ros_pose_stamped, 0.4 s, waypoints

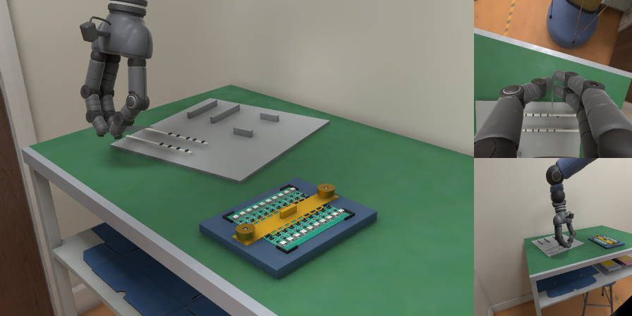R 632 47 864, -30 -11 -95, -39 92 2, 0, tips 0 -10 176, 15 9 178, -15 9 178. Camera 390 -819 1189, 43 80 -41, 87 -50 -5
pose: {position: {x: 0.6321, y: 0.0466, z: 0.8641}, orientation: {x: 0.196, y: -0.967, z: 0.023, w: 0.161}}
gripper: {position: 0.0000}
thumb: {thumb_x: 0.0000, thumb_y: -0.0104, thumb_z: 0.1761}
index: {index_x: 0.0152, index_y: 0.0085, index_z: 0.1780}
middle: {middle_x: -0.0152, middle_y: 0.0090, middle_z: 0.1777}

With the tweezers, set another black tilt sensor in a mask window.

pose: {position: {x: 0.6473, y: -0.0431, z: 0.8833}, orientation: {x: 0.164, y: -0.966, z: 0.023, w: 0.198}}
thumb: {thumb_x: 0.0000, thumb_y: 0.0022, thumb_z: 0.1697}
index: {index_x: 0.0152, index_y: -0.0010, index_z: 0.1735}
middle: {middle_x: -0.0152, middle_y: -0.0019, middle_z: 0.1720}
